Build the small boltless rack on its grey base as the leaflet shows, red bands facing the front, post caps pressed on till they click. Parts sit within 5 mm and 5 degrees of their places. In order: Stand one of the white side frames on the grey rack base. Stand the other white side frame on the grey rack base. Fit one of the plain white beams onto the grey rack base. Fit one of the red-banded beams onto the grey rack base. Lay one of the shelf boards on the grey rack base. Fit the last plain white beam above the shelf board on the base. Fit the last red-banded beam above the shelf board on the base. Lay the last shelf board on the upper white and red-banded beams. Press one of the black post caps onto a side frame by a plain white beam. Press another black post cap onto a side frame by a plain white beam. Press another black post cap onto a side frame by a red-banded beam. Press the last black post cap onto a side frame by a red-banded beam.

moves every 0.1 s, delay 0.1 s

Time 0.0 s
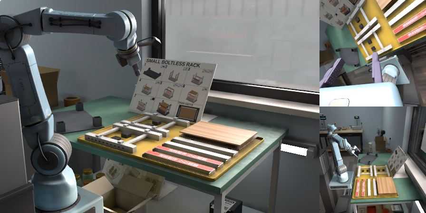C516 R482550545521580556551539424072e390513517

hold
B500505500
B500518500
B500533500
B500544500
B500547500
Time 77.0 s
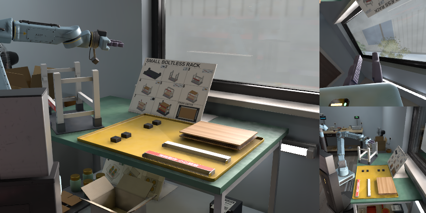C516 R464532621591517537464492593026e346520561

R531514487483494497500
R530519487483494497500
R530522485482494496500
R529524485483494496500
R527525485483493496500
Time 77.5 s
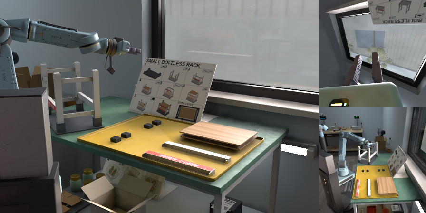C516 R480542613588523541454526585026e358519570

R528526483483493496500
R528527482483493496500
R527527482483493496500
R526526481483493496500
R525525481483492496500e533504513
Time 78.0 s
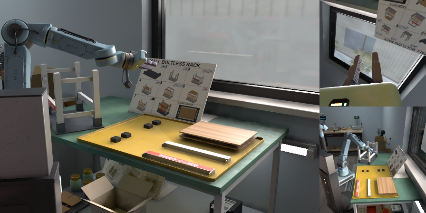C516 R495556604584530544447554565026e373520580

R526526480483492496500e535506513
R525527480484492496500e536507512
R524526479484492496500e537508511
R524526478484492496500e538509511
R523526477483491496500e539512510
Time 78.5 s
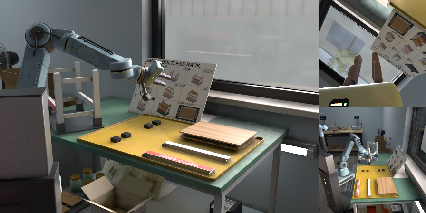C516 R509571593580538546444575536026e394525587

R523526476483491496500e539514508
R521525476484491496500e539514505
R522526475484490496500e540515504
R521526475485490497500e540517502
R520526474485490497500
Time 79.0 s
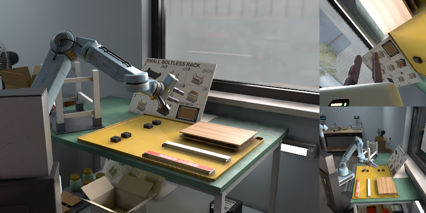C516 R521585580575546548447585500026e415533590

R520526472485490496500
R520525472485490496500
R519526472485489496500
R518526472485489496500
R517524472486490497500e534522492
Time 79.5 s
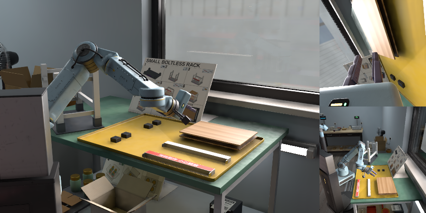C516 R532599565569555548458584465026e437543586

R514520477489491498500e529520492
R510515483492493498500
R506509489495496499500
R502504496
R501502498499499500500
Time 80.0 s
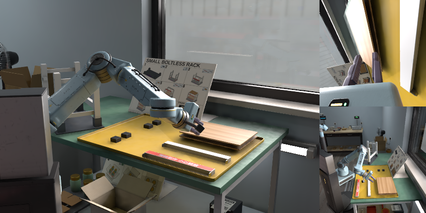C516 R537606557565559547464579450026e446550583

hold
hold
hold
R503502502
R507504504
R512508508
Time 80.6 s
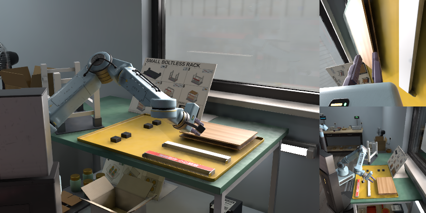C516 R538607557565559547465579450026e447551583

R516511511
R516513511
R513512509500500499500
R508510505
R504508502
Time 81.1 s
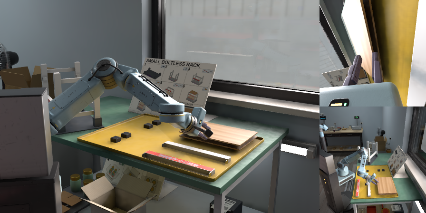C516 R546613562565559547465579449026e451557584

R502506502
R502503503
R502500503
R502499502
R501499502
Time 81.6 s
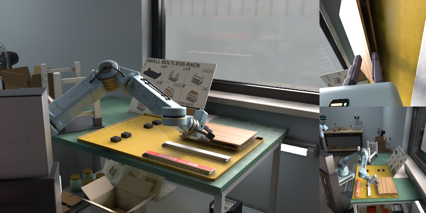C516 R547615563565559547465579450026e452559585

hold
hold
R500499500500500500474
hold
hold
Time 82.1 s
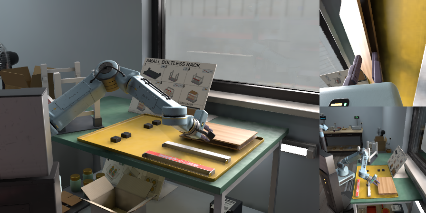C516 R547615564565559547465579450022e452559585

hold
hold
hold
R500500499499500500500
R498501498
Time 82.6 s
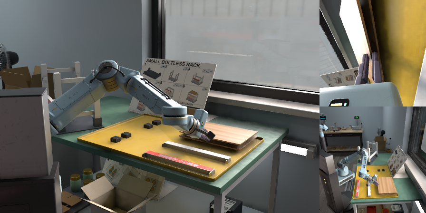C516 R547614564565559548465579450009e452558585

R497501495
R494501492e500501501
R493501490
R494501492
R496501494
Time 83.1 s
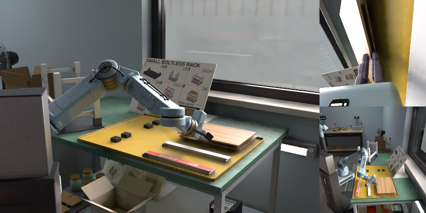C516 R545614560566559548465580450008e452558584

R498501497
R499501499498500500517
hold
hold
hold
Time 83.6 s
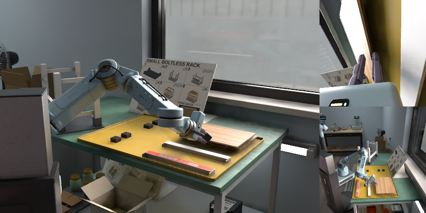C516 R544615559566559547465579449026e452558584

R500500500500500500500
R500501500
R501501500501500499500
R501503500502500498500
R501504501504500498500
R502504503506500497500
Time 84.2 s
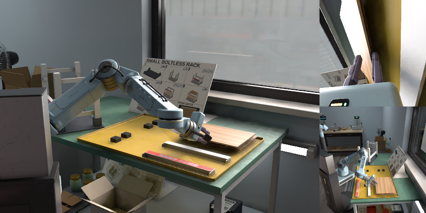C516 R544616559567557548466581451026e453558583

R503503505507500495500
R504501505508500494500
R504498505509500493500
R503492504510500492500
R502487503511500492500
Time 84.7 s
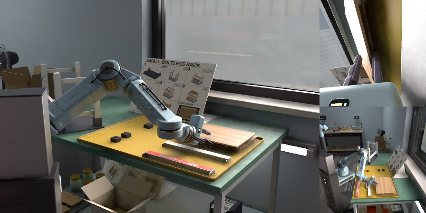C516 R546616562572542556475590464026e454557579

R502483502511500492500
R502483502511500492500
R501486503508499494500
R501491502505499496500
R500496501503500498500
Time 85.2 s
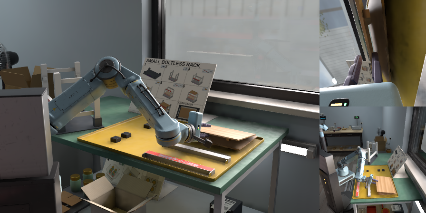C516 R547608563575522562488597481026e454553573

hold
R500499500
R500500500500500500474
R500500500
hold
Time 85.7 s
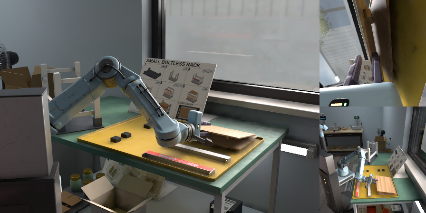C516 R547607563576520562489598483023e454553573

hold
hold
hold
hold
hold
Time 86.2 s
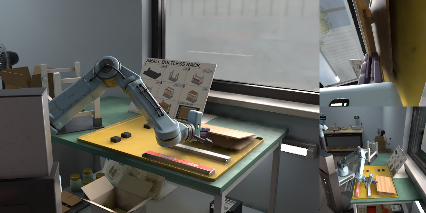C516 R547607563576520562488598483004e454553573

R500497500
R500492500
R499483501e492493504
R496475504
R490471512500501500500
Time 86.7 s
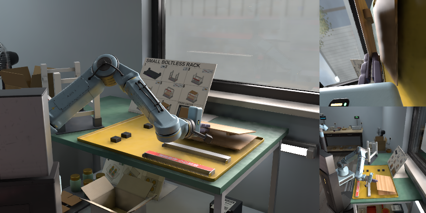C516 R546601564576520562488598482004e451550574

R483469518499502500500
R474473528498502500500
R468476533497503500500
R465478535497503500500e450479526
R463478534498503500500e448481523
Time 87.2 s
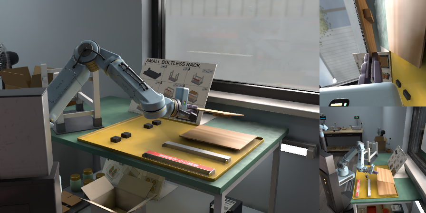C516 R531587579579524557487597478004e429537585

R462479532498503500500e445480516
R462479529498503500500e445475500
R464481526498503500500e448472484
R467482522499502499500e453473476
R469484521499502499500e458480479
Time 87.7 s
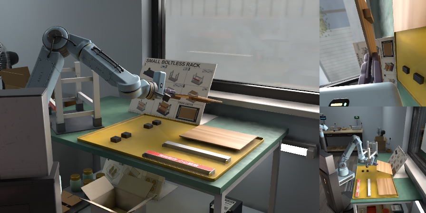C516 R511576594582526551485596475004e400524583

R471485518499502500500e462487486
R471486516e464491491
R472486514500501499500e465495494
R472487514500502499500e464499501
R472486514500502499500e462502503
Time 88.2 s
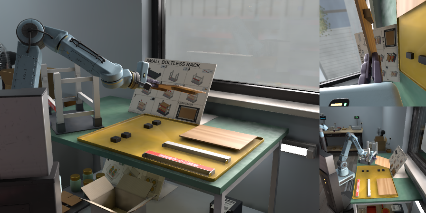C516 R495569602584527548484595474004e379520579

R472486514499502499500e462503502
R469485514499502499500e459504500
R466484514500502499500e457505498
R463483514501502499500e455507495
R461483513500502499500e454507491
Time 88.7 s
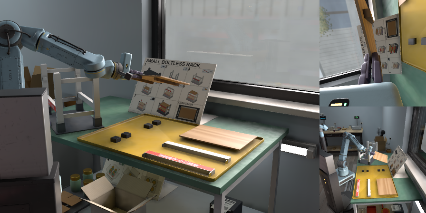C516 R480562608586527544484595473004e362521578

R458482513500503499500e454507485
R456482512500503499500e456507477
R455483512500502499500e460507470
R454484511501502499500
R450485510501503499500
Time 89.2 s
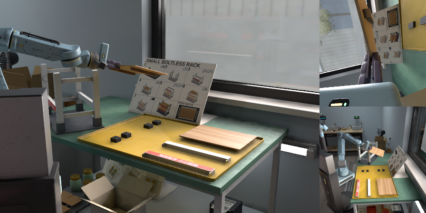C516 R453552615588526539484595474004e334525563

R448487508501503498500
R447489507501502498500
R446491506501503499500
R445492505501503499500
R444493504501502498500e476516471
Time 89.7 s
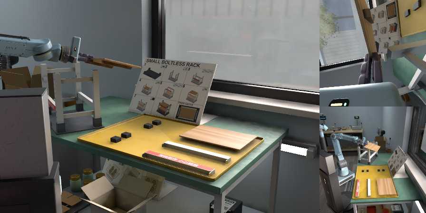C516 R424546617591524534484596477004e319531543

R443494503502502498500e478516473
R444494502502503498500
R444495501502503498500
R445497499502502498500
R443498498502502498500
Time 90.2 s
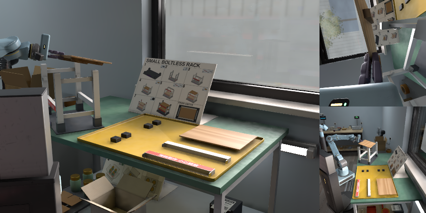C516 R394544617593520531486597482004e307541530

R444499497502503498500
R443500496502503498500
R444501495503502498500
R445501495503502498500
R447505494502503498500
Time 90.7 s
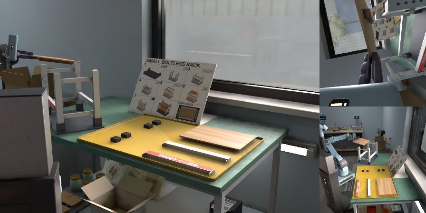C516 R363543613595516527487598487004e297555522

R451511494502502498500
R458520495502502498500
R465532496502501499500
R472543497501501499500
R477548496501501499500
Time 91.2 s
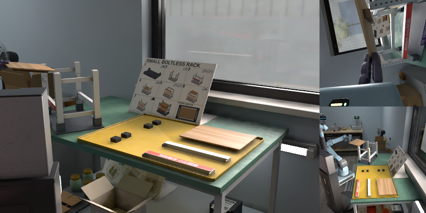C516 R342557609596511525491599491005e289570518

R480551497502502501500
R485548497
R490542499
R497534501e493523500
R502527503e494519502
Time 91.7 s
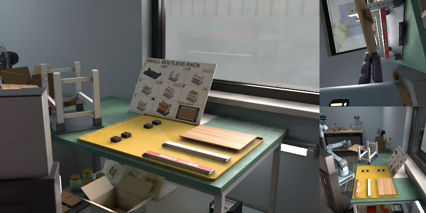C516 R335579608596512523489599493004e285582516

R503516503e497509503
R503507501
R502503501
R501501501501500499500
R500500500
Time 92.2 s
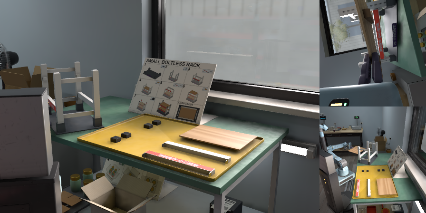C516 R336586609596512524489599493004e283588517

hold
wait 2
R501499501
R503499502
R506499503501500500500
R508499505
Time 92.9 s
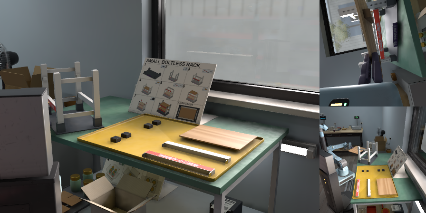C516 R337586610596512524489599494004e283587517

R512499507501500499500
R517499509
R523499512
R529499515
R534500518
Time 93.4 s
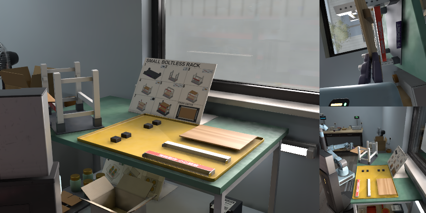C516 R346586615597511524490599495004e282585525

R538500520
R539500521
R539500521e501496537
R540500520e502497538
R537500519e504497537
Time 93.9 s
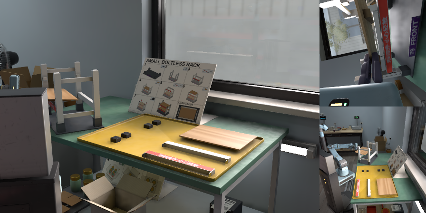C516 R367586626597511524490599494004e283581543

R531502516e504498532
R523505512e503502525
R514508507e501505516
R506510503e500507509
R502507501e499507505
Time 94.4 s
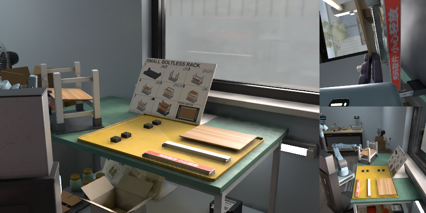C516 R380589633596511524490599495004e284582555

R501505501
hold
R500501500
hold
hold
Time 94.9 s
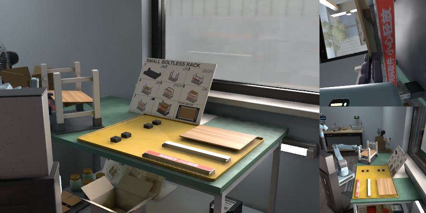C516 R380591633597511524490599495004e284583556

hold
R500500500500501500520
hold
R500500500500500500500
hold
hold
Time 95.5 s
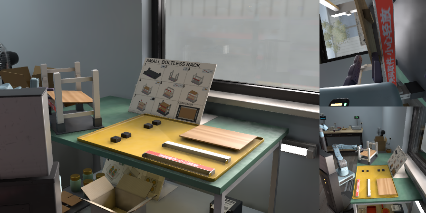C516 R380591633597511523490599495026e284583556

hold
R500500500499500501500
R500500500498500504500
R500501500496500508500
R500501500493500512500
R500501500492500514500
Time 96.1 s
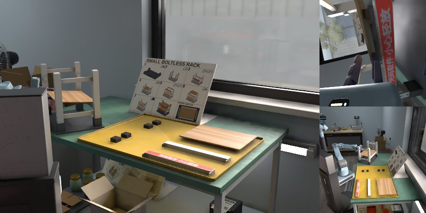C516 R380591633595521522481598490026e288572555

R499502499492500515500
R499502499491500516500
R500501500491500516500
R500501500491500516500
R499501500492500516500
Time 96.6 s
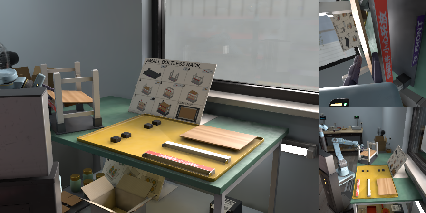C516 R380592633585550516454585475026e303547554

R498500499493500514500
R497501499494500511500
R496501498496500507500
R495502497498500504500
R494503497
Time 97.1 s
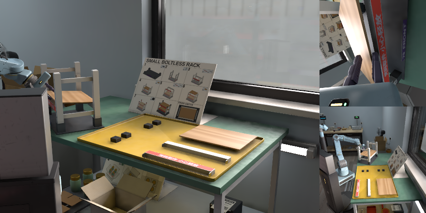C516 R378593632573568510438571466026e314537554

R495504498
R495503498
R495501497
R495500497
R496500498
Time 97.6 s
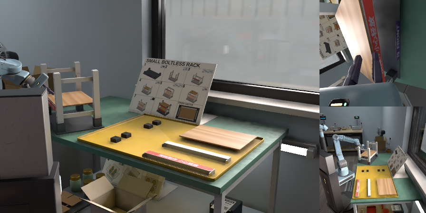C516 R376594631572569510438570466026e313537552

R497500498
R499500499
hold
hold
hold
R497497499
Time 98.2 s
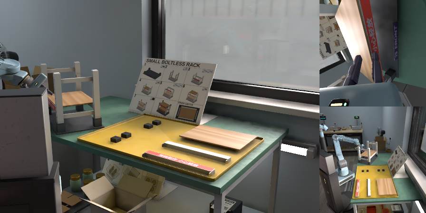C516 R375594630572569510438570466026e313537551

R495493497
R498486494497500502500e506494492
R504479491494499504500
R515473488491498507500
R525468486489498509500
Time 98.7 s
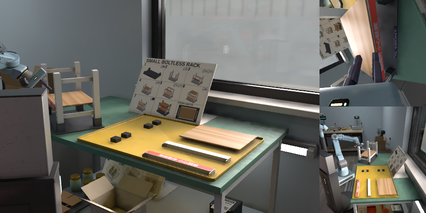C516 R376585626568573505434564459026e320531547

R533465485487497511500
R536465485486497511500
R539465484486497511500
R539466483487497511500
R540469481487496512500
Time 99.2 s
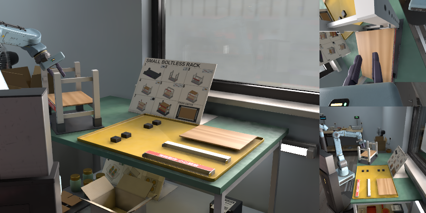C516 R396566618551585489427537443026e347517545

R543473480486496512500
R546477479487496511500
R546481478488496511505
R546490477488496511500
R547499477489496510500
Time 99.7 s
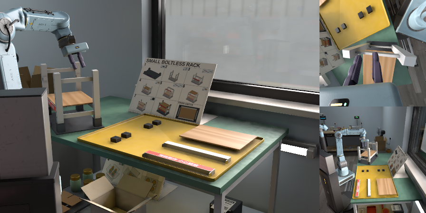C516 R420555607534590471427506432031e369512547

R547508477490497509500
R546515476491497509500
R546520476492496508500
R545522475493496507500
R545522476494497506500e538504494
